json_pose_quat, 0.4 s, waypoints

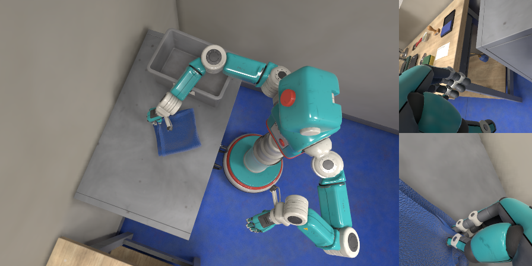R 456 -255 24, -5 10 -99, 92 -39 -9, 0, tips 11 23 82, 14 33 83, 3 32 82, -9 29 80, -18 30 72. L 301 199 150, -1 0 -100, -100 1 1, 43, tips 10 -4 82, 14 -58 83, 2 -58 83, -8 -58 80, -18 -59 72. Camera 439 87 1033, -11 -23 -97, -90 44 0
{"right": {"position": [0.456, -0.255, 0.024], "rotation": [0.056, -0.834, -0.549, -0.007], "gripper": 0.000, "thumb": [0.011, 0.023, 0.082], "index": [0.014, 0.033, 0.083], "middle": [0.003, 0.032, 0.082], "ring": [-0.009, 0.029, 0.080], "little": [-0.018, 0.030, 0.072]}, "left": {"position": [0.301, 0.199, 0.150], "rotation": [0.003, 0.705, -0.709, -0.003], "gripper": 0.043, "thumb": [0.010, -0.004, 0.082], "index": [0.014, -0.058, 0.083], "middle": [0.002, -0.058, 0.083], "ring": [-0.008, -0.058, 0.080], "little": [-0.018, -0.059, 0.072]}}

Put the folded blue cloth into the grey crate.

{"right": {"position": [0.458, -0.258, 0.030], "rotation": [0.056, -0.834, -0.549, -0.008], "thumb": [0.020, 0.065, 0.040], "index": [0.010, 0.006, 0.062], "middle": [0.004, 0.018, 0.073], "ring": [-0.009, 0.028, 0.080]}, "left": {"position": [0.301, 0.199, 0.151], "rotation": [0.002, 0.705, -0.709, -0.003], "middle": [0.002, -0.057, 0.083]}}
